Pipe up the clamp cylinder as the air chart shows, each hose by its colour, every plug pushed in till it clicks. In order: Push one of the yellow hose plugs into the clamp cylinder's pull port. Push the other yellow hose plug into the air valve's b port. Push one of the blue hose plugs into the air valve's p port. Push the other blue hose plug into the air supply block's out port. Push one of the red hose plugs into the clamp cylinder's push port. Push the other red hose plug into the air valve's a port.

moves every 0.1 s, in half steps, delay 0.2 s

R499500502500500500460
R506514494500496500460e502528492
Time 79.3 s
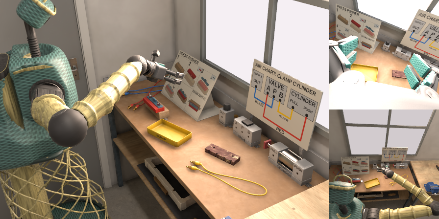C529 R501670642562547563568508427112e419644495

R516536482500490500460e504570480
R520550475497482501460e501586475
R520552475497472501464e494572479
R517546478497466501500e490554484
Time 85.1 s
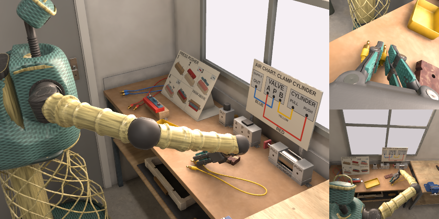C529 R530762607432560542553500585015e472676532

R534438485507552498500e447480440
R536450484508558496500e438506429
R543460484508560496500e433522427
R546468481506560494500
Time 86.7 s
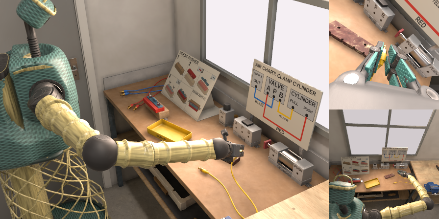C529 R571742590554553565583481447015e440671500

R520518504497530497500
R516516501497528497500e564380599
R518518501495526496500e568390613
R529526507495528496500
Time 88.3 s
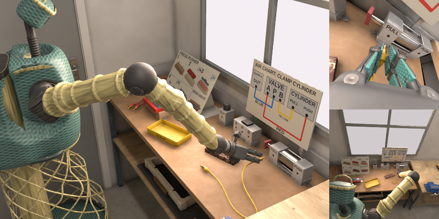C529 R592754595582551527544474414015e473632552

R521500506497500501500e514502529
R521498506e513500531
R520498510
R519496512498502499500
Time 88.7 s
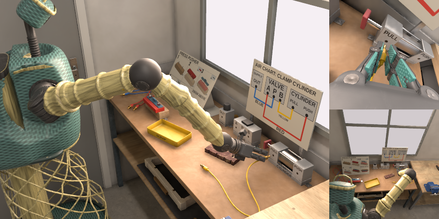C529 R598754598582552525544473414015e477633560

R516498509
R515500507
R516498509502498494500
R516498509501498490500
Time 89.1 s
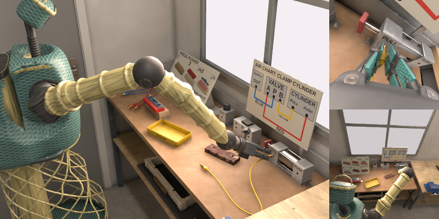C529 R602754599582553524543472414015e479633565

R520496510
R521492513
R525492514
R527492515
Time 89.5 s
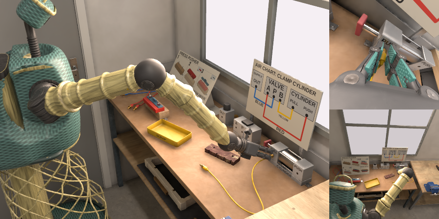C529 R605755601583550525543471415015e480635566

R524490511
R523490513
hold
hold
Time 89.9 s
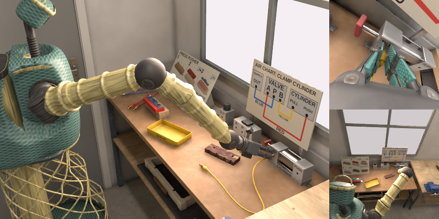C529 R606754601582552524543471415015e481636567

R515492511
R510494507502500494500
R503496505501500496500
R497496501
R497496501501500498500
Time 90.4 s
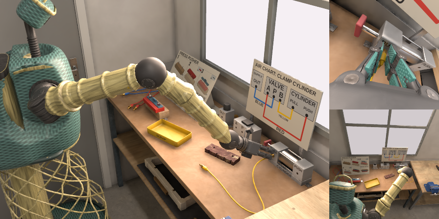C529 R606754601582552524543471415015e480635568

hold
R497496501
hold
R496496499501500498519
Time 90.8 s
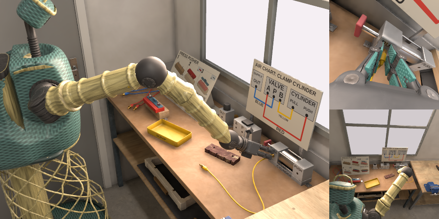C529 R606754601582551524543471415015e481634568

hold
hold
R497498501
R497498503
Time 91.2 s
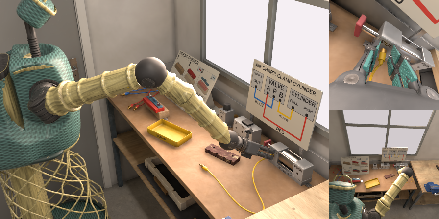C529 R605754601583551524543471415035e480635567

R484484497
R468466488500498500500
R455458484501486503500e461470438
R448464484503474505500e449488401
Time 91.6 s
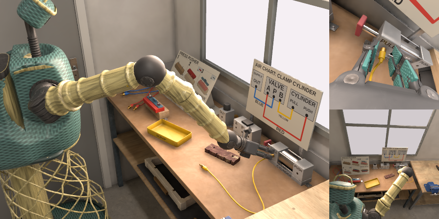C529 R603752600583550524543471415034e479633567

R452476487503472505500e446510385
R464488493503478503500e453530393
R476494503503480503500e459554395
R482496505503482503500e456578386
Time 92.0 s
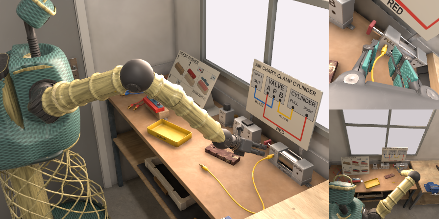C529 R593745597576552538557473422035e470629550

R487494494502484501500e475538440
R485492489502484501500e502466526
R481490500501484503500e516438564
R475490507501480504500e516446564
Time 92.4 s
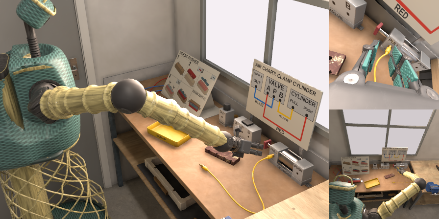C529 R589744596570552548567475430035e463638532

R456488505500464506500e519454567
R439490500501448509500e516470551
R430498495503442511500
R431508487502442513500
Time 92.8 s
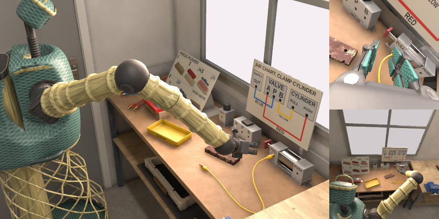C529 R582742596556554563581478446035e465626545

R434512484500440513500
R433510492500440513500
R431506500498440512500
R431508500496440511500
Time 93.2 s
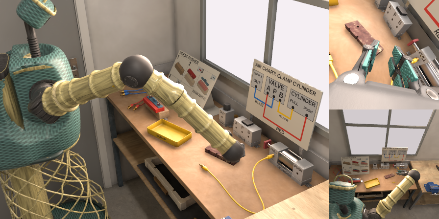C529 R567743593519557580598487486035e469625552

R432512498495440509500
R435518494495442509500
R435522493495446509500
R439522496496456507500
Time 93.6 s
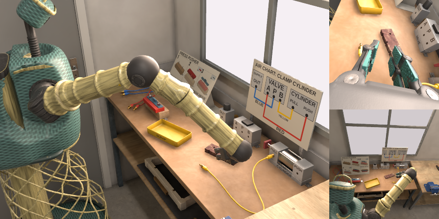C529 R551746592479560577595495530035e474630559

R448518499499474504500
R460514500e501496509
R479508500500496500500e500496506
Re501500503
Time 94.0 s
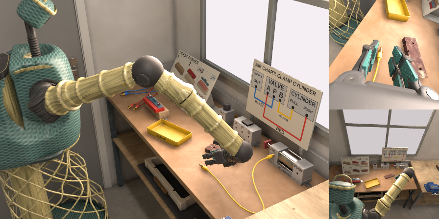C529 R539750591457560567584500554034e478632564

hold
R497500501
R497504503
R495518515
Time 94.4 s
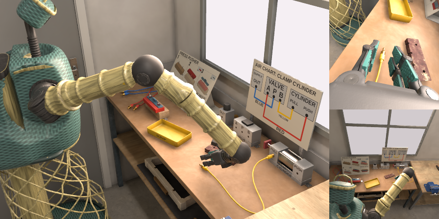C529 R538751591456560567584500555035e478631565

R492532527
R490542526
R492542519
R497536510
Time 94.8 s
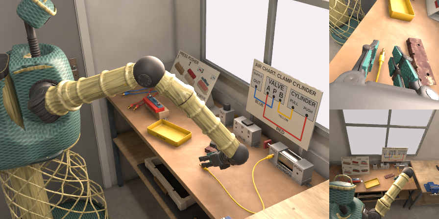C529 R536756594456560567584500555035e479633566

R499526504
R499512502
hold
R498500499
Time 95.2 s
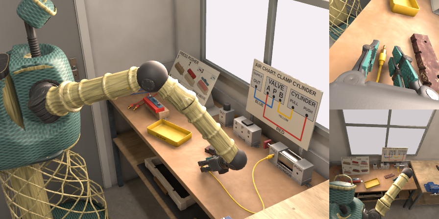C529 R536763596456560567584500555035e482638567

R500500500500498500500
hold
R499498502500500500500
R497498501500500500466
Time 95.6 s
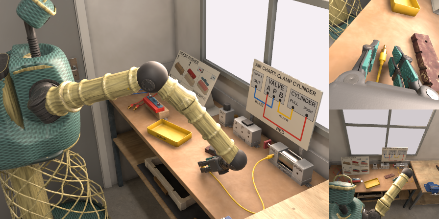C529 R536764596456560566583500555035e482639567

hold
hold
hold
hold
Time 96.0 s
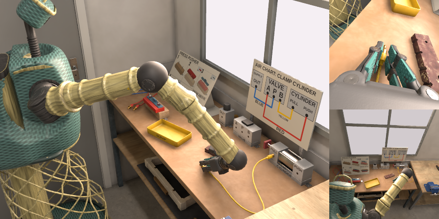C529 R535764596456560566583500555016e482639567

hold
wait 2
R504474508
R508448515500504500500
R512430523500520500500
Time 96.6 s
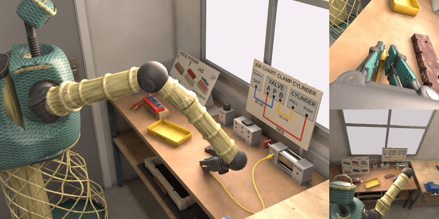C529 R535763596455560567583500555015e482639567

R515424528502540501500
R520428531502552501500
R523440534502558501500e450430478
R527450542503560499500e453438481
